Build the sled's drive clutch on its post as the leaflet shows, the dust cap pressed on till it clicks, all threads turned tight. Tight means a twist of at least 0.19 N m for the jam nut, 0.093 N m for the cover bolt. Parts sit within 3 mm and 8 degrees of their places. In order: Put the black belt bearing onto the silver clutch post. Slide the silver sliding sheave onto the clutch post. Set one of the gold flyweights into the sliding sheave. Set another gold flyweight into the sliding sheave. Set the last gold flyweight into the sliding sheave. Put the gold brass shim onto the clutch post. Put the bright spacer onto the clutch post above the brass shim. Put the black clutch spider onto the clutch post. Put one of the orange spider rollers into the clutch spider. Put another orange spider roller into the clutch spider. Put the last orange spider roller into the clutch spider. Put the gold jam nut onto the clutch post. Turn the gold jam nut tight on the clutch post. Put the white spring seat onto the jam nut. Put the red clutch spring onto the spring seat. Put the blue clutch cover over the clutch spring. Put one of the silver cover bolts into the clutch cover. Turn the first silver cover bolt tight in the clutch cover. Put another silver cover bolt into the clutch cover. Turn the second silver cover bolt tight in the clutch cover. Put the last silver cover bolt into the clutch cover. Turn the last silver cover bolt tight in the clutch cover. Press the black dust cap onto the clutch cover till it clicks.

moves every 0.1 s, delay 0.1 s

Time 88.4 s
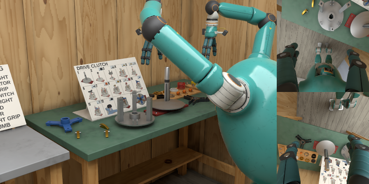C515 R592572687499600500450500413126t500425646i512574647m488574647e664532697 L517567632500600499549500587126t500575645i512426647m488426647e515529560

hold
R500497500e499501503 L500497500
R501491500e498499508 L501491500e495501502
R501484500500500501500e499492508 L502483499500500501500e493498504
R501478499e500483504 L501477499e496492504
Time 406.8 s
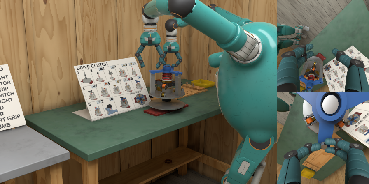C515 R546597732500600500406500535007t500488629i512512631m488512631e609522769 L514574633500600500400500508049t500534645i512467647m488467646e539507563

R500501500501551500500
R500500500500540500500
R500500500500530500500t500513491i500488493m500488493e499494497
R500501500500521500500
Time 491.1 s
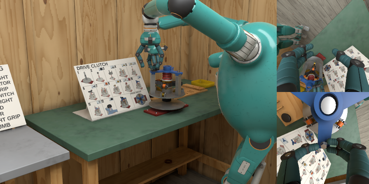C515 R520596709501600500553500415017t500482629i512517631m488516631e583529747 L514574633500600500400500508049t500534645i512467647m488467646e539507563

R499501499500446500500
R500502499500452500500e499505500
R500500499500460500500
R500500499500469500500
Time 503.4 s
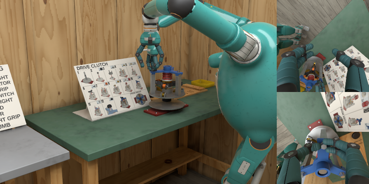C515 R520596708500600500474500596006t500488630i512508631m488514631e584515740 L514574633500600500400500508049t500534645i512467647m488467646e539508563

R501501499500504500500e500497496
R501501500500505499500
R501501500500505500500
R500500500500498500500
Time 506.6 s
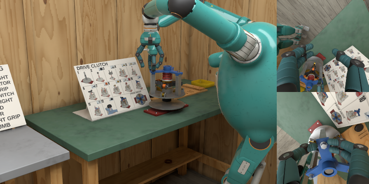C515 R520596708500600500493500600026t500478630i512521630m488522631e584514738 L514574633500600500400500508049t500534645i512467647m488467646e539507563

Rt500503500m500496500
hold
hold
R502500500500508500500
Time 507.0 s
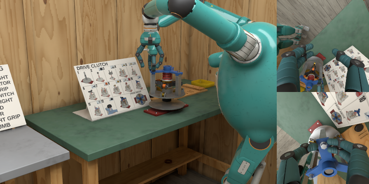C515 R520596708500600500493500600020t500481630i512518631m488518631e584514738 L514574633500600500400500508049t500534645i512467647m488467646e539507563

R503500501500517500500
R504500501500520500500
R504501501500518500500t500503500i500496500m500496500
R502500501500511500500i500495500m500495500
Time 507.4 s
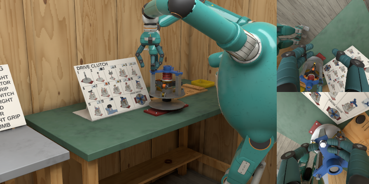C515 R521596708500600500520500598019t500481630i512517631m488517631e585512738 L514574633500600500400500508049t500534645i512467647m488467646e539507563

Rt500503500i500495500m500495500e500497497
Rt500504500i500495500m500495500
R500500499t500504500i500495500m500495500
Rt500499500i500499500m500495500
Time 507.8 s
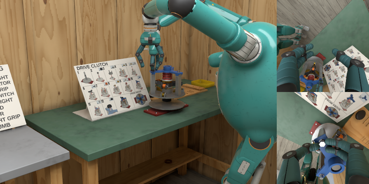C515 R521596708500600500523500597010t500485630i512513632m488511631e585512738 L514574633500600500400500508049t500534645i512467647m488467646e539507563

Ri500500499m500495500
Rm500495500
Rt500504498i500496498m500498499
R500500500t500510495i500492496m500495496
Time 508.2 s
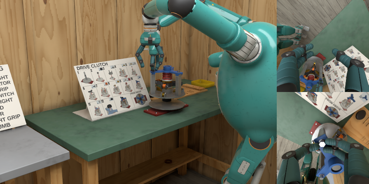C515 R521596708500600500523500597008t500484630i512513631m488506631e585512738 L514574633500600500400500508049t500534645i512467647m488467646e539507563

Rt500515492i500487494m500492494
Rt500515490i500486492m500492494
Rt500515490i500484492m500494496
Rt500516490i500483491m500496499
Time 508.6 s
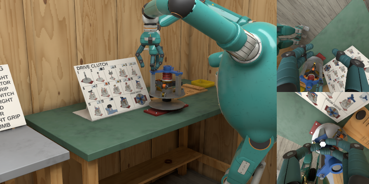C515 R521596708500600500523500597003t500486630i512514632m488499625e585512738 L514574633500600500400500508049t500534645i512467647m488467646e539507563

hold
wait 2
R500501501500504499500
R500501501500507500500
R500501501500505500500
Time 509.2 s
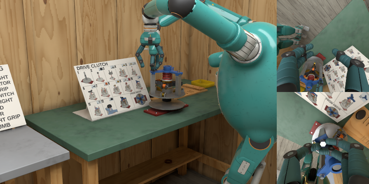C515 R521596708500600500527500596002t500487631i512515632m488497626e585511737 L514574633500600500400500508049t500534645i512467647m488467646e539507563

hold
hold
R501501500500505500500
R501501500500508500500
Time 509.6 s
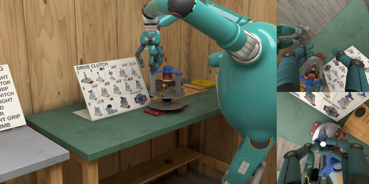C515 R521596708500600500530500595002t500487631i512515632m488497626e585511737 L514574633500600500400500508049t500534645i512467647m488467646e539507563

hold
R500501501500502500500
hold
hold
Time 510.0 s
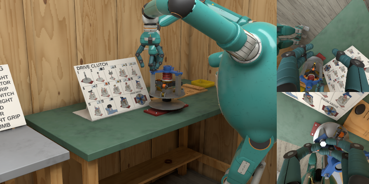C515 R521596708500600500536500593002t500487631i512515632m488497626e585511737 L514574633500600500400500508049t500534645i512467647m488467646e539507563

R501501500500504500500
R501501500500507500500
R500501500500506500500
hold
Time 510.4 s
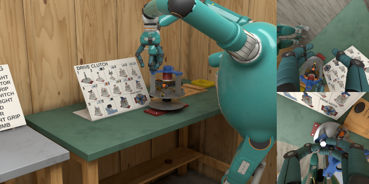C515 R521596708500600500542500591002t500487631i512515632m488497626e585511736 L514574633500600500400500508049t500534645i512467647m488467646e539507563

hold
R501501500499502500500i500481490m500499499
R501501500499504500500
R500501500500504500500
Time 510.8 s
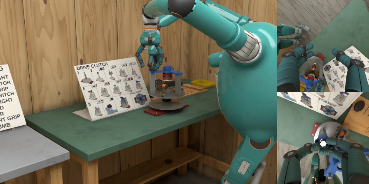C515 R521596708500600500544500590002t500487631i512515632m488498626e585511737 L514574633500600500400500508049t500534645i512467647m488467646e539507563

hold
hold
R500501500500503500500
R500501500500505500500
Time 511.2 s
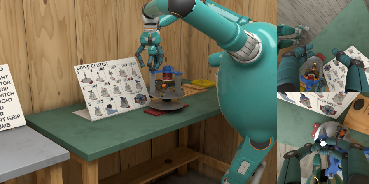C515 R521596708500600500547500588002t500487631i512515633m488498626e585510736 L514574633500600500400500508049t500534645i512467647m488467646e539507563

hold
hold
R501501499499503500500
R500501499499505500500
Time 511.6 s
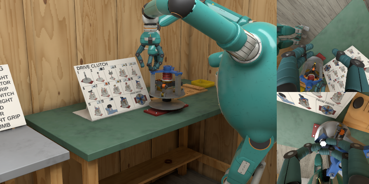C515 R521596708500600500550500586002t500487631i512515633m488498626e585510736 L514574633500600500400500508049t500534645i512467647m488467646e539507563

R500501499500504500500
hold
hold
R501501498500498500500
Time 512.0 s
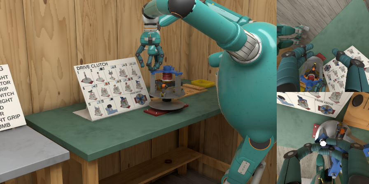C515 R521596708500600500554500584002t500487631i512515633m488498626e585510736 L514574633500600500400500508049t500534645i512467647m488467646e539507563

R501501497500496500500
hold
R501501498499499499500t500514490i500481489
hold
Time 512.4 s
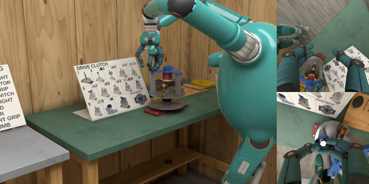C515 R521596707500600501551500586002t500487631i512515633m488498626e584510736 L514574633500600500400500508049t500534645i512467647m488467646e539507563

hold
R500501499t500511493i500485492
R500500500500500500500t500504498i500495498m500499500
Rt500499500i500501500m500501500
Rt500498500i500502500m500502500
Rt500496500i500504500m500504500
Rt500495500i500505500m500505500
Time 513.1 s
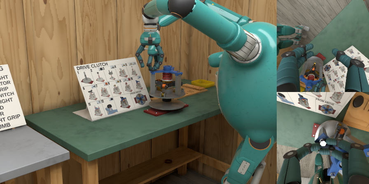C515 R521596708500600500551500586005t500485631i512516632m488499626e584511736 L514574633500600500400500508049t500534645i512467647m488467646e539507563

Rt500494499i500509499m500516503
Rt500496499i500507499m500515504
Rt500498499i500502499m500513504
Rt500500499i500496499m500507502
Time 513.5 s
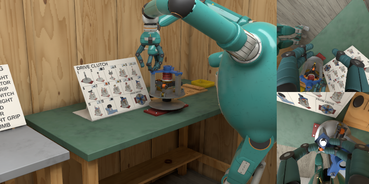C515 R521596707500600500551500586021t500480630i512523631m488514629e584511736 L514574633500600500400500508049t500534645i512467647m488467646e539507563

R500498500m500504501
R500493500e501494497
R500486500
R500480500m500501501
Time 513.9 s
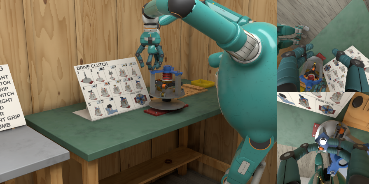C515 R521593707500600500551500586021t500480629i512519631m488517630e585509735 L514574633500600500400500508049t500534645i512467647m488467646e539507563

R499477500
R500482500
R500489500
hold
